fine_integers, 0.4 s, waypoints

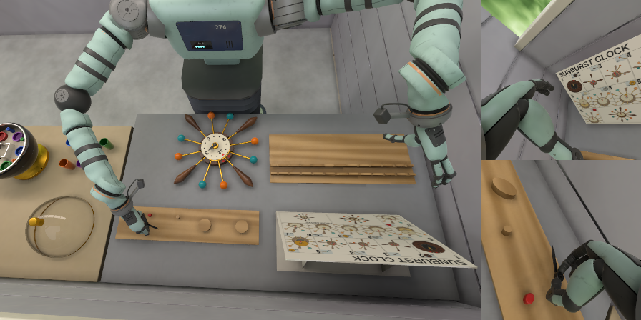R 658 -233 778, 0 -1 -100, 89 45 0, 5, tips 15 26 90, 15 49 92, 5 37 56. L 531 478 1101, 0 0 -100, -80 -61 0, 81, tips 13 28 92, 18 -107 92, 4 -108 93. Base. Camera 731 146 1619, -35 -7 -93, -4 100 -6
65849,-23306,77771,16459,26684,-108,489,1504,2578,9010,1510,4942,9197,504,3713,5574,53085,47761,110104,28132,-13935,13,8060,1258,2849,9179,1773,-10678,9246,388,-10755,9328,0,0,0

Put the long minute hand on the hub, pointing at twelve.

58310,-17881,81379,17853,25820,-63,0,1505,2929,8909,1533,4679,9050,554,3709,5507,53040,47776,110116,28130,-13932,23,8060,1280,2889,9170,1781,-10681,9220,390,-10757,9322,4,-11,-1
